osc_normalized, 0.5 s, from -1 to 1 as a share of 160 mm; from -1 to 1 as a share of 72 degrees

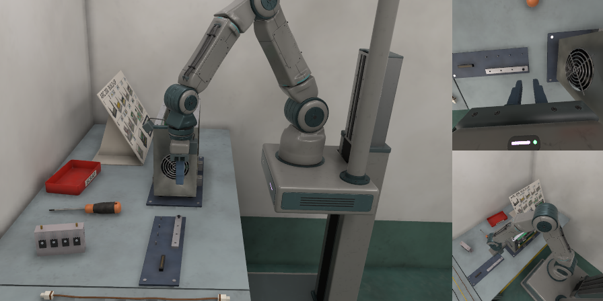R 446 224 135, 0 0 -100, 0 -100 0, 22. Base. Camera 388 1250 639, -6 -92 -38, -100 4 6

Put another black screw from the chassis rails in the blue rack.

[-0.012, -0.019, 0.453, 0.000, 0.000, 0.000, 0.59, 0.000, 0.000, 0.000]
